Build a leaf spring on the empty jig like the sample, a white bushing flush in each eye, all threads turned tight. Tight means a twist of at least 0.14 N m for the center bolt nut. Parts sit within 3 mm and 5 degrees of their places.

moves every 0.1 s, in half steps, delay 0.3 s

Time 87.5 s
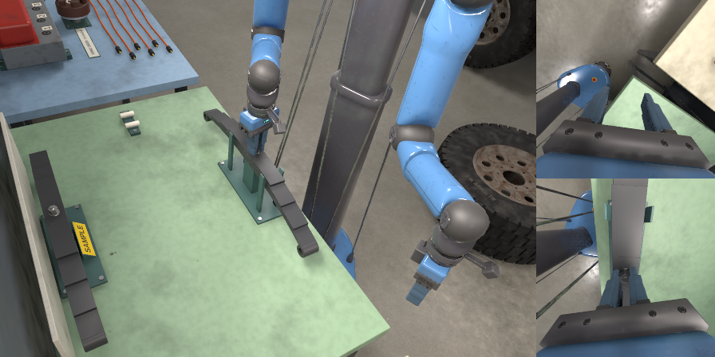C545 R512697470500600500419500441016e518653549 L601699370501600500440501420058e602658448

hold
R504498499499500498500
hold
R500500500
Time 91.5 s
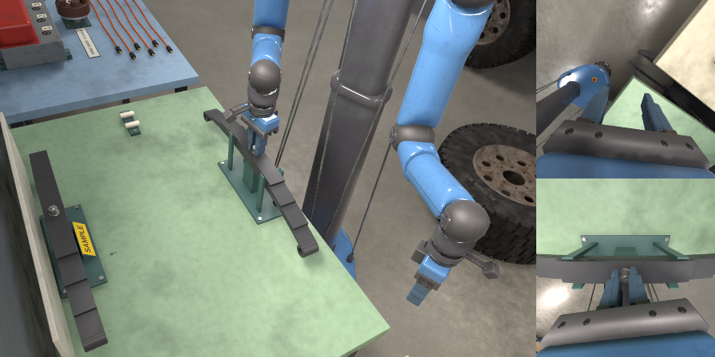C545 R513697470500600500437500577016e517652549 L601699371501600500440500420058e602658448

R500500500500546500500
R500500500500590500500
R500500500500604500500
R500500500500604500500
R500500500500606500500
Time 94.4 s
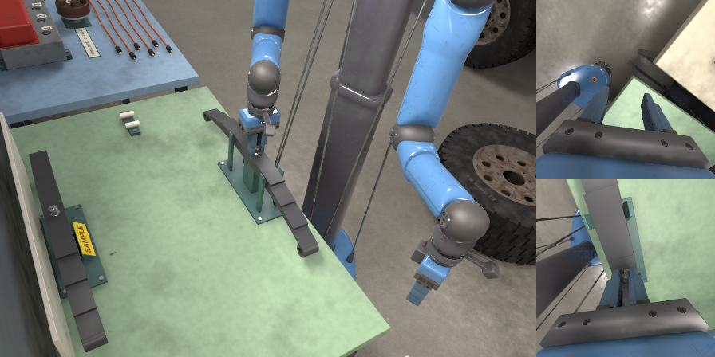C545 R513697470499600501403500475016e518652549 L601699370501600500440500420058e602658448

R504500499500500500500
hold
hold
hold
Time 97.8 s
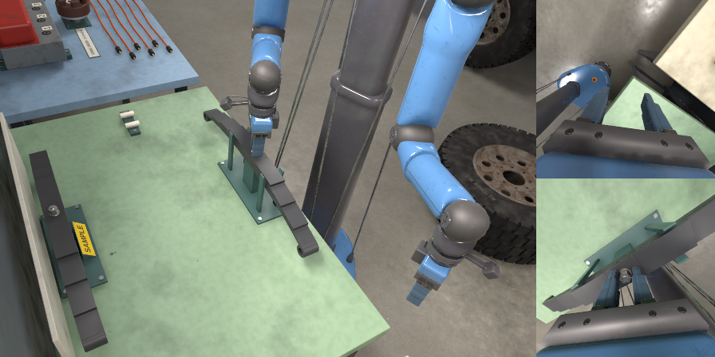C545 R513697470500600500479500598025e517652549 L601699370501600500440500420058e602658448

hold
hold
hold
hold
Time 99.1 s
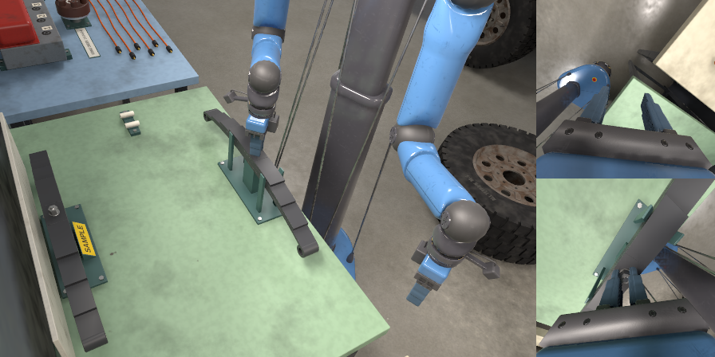C545 R513697470500600500547500588016e518653548 L601699370501600500440500420058e602658448

R501500504501608502500
R501500504500606500500
R504500505500608500500
R504500505500608500500
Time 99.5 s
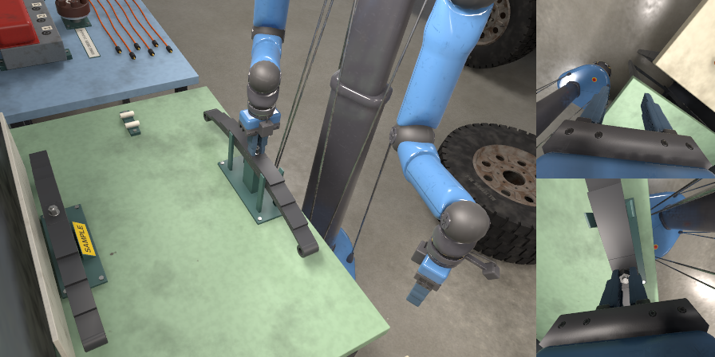C545 R513698470500600500597500526016e517653548 L601699370501600500440501420058e602658448

R504500505500606500500
R504500505500608500500
R505500504500608500500
R505500504500608500500
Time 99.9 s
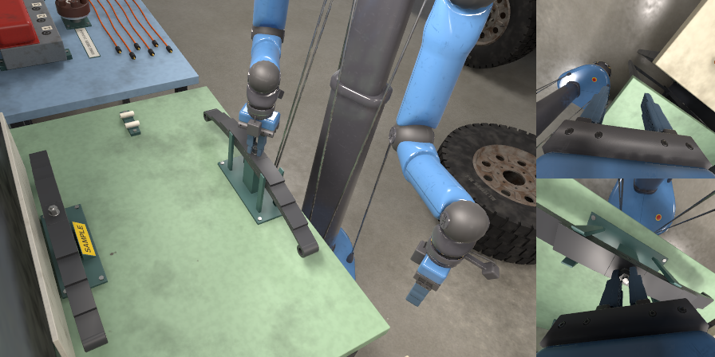C545 R512698470500600500585500447016e517653548 L600699370501600500440501420058e602658448

R505500504500608500500
R507500502500608500500
R507500502500606500500
R507500502500606500500
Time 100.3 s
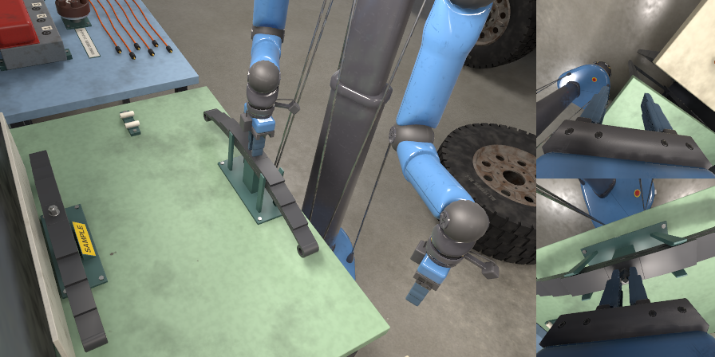C545 R512698470499600500518500402016e518653549 L600699370501600500440501420058e602658448

R506500501499602498500
R506500501499580498500
R506500501500554500500
R507500499500542500500
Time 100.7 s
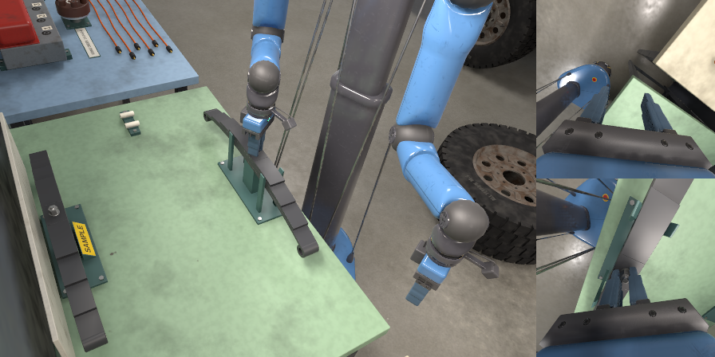C545 R512698470499600501449500414016e517653549 L600699370501600500440501420058e602658448

R506500498500542500500
R504498499499542498500
R504498499499542498500
R503500500500542500500
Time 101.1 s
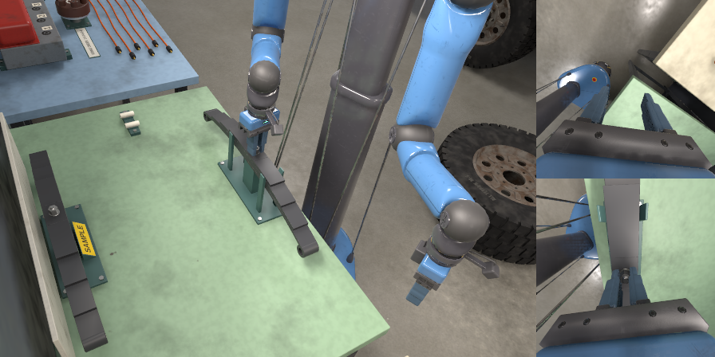C545 R513698470499600501418500442017e517652549 L601699370501600500440501420058e602658448

R502500503500538500500
R502500503500524500500
hold
hold
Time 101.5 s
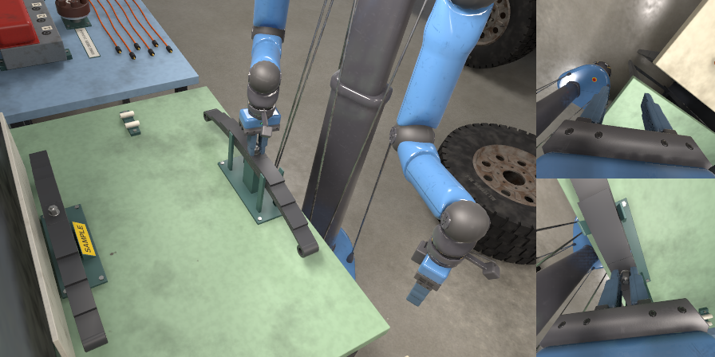C545 R513698470500600500405500470019e518652549 L601699370501600500440501420058e602658448

hold
R501500502500500500500
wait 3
R500500500
hold
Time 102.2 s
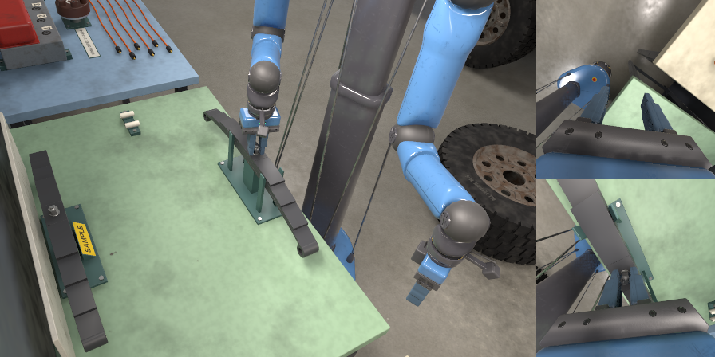C545 R513698470499600500403499477018e518652549 L601699370501600500440500420058e602658448

hold
hold
R501500502500500500511
hold
R502500503
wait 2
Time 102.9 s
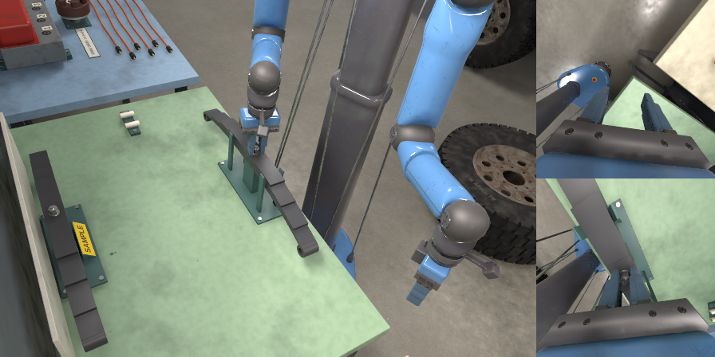C545 R513698470500600500403499477018e518652549 L601699370501600500440500420058e602658448

hold
R500498500
hold
hold
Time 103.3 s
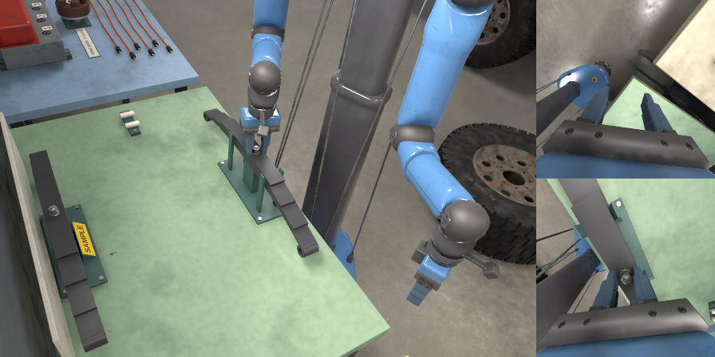C545 R513698470500600500403499477029e517652549 L601699370501600500440500420058e602658448

R500496500
R495476504500498500500
R485458507500492500500
R452470517502480499500
R419492530502468499500
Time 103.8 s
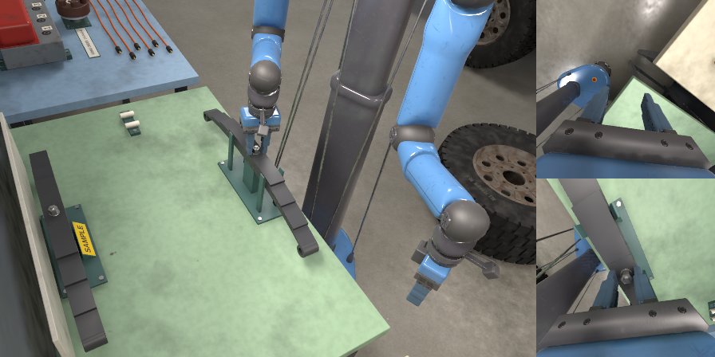C545 R513697470500600500403500477029e518652549 L601699370501600500440500420058e602658448

R405508538500462500500
R404516539501458502500
R403522538501458502500
R401522539500458503500
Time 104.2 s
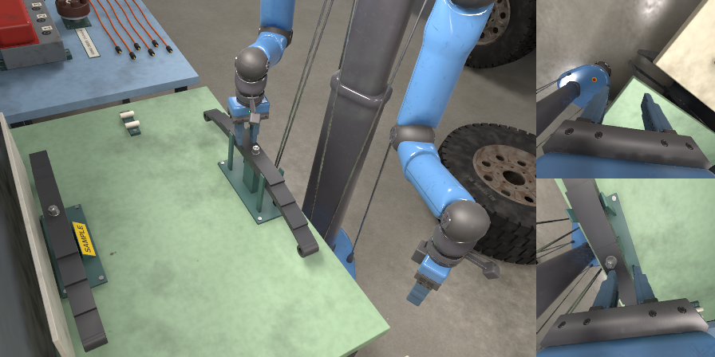C545 R503692474500600500407501463029e525652548 L601699370501600500440500420058e602658448

R402522540501458502500
R403522542501458502500
R403522545501458502500
R404522546501458502500
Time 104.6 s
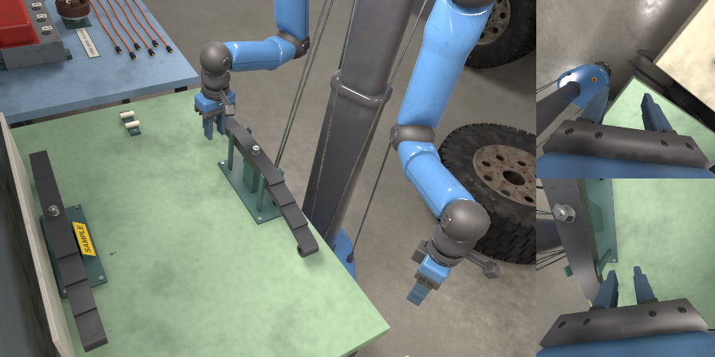C545 R479696484500600500426500433029e536654535 L601699370501600500440500420058e602658448

R406524548501458502500
R407524550500458500500
R408522551500458500500
R408522554501458502500
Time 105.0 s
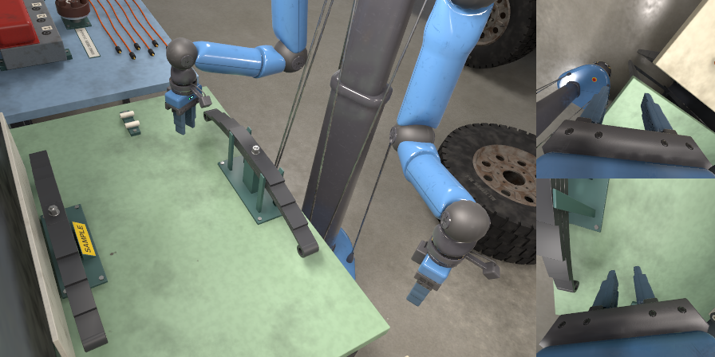C545 R461700492500600500447500415029e532656526 L601699370501600500440500420058e602658448

R410524557501458502500
R415524561501458502500
R419526565501458502500
R420526570501458502500
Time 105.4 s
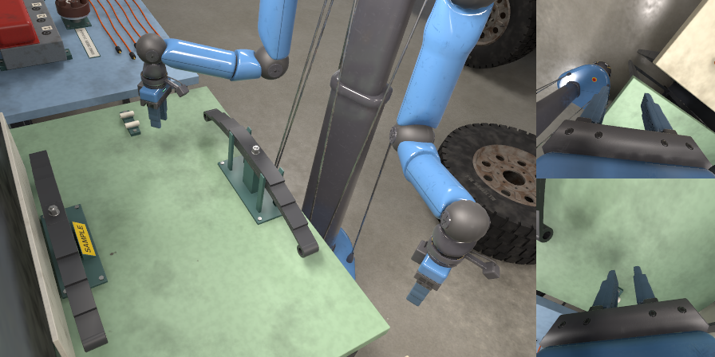C545 R438706505501600500480500402029e514658518 L601699370501600500440500420058e602658448

R423524570501458502500
R426526570501458502500
R427530569501458502500
R434534562500460500500
